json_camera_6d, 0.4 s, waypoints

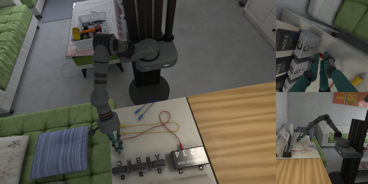R -98 295 750, 24 90 36, -91 9 40, 14. Base. Camera 1582, -9 -50 -86
{"arm": {"position": [-0.098, 0.295, 0.750], "rotation": [-0.330, 0.424, -0.844, -0.912, 0.088, 0.401], "gripper": 0.014}, "base": [0.000, 0.000, 0.000]}

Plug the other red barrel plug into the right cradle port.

{"arm": {"position": [-0.097, 0.301, 0.742], "rotation": [-0.370, 0.423, -0.828, -0.904, 0.042, 0.425], "gripper": 0.000}, "base": [0.000, 0.000, 0.000]}
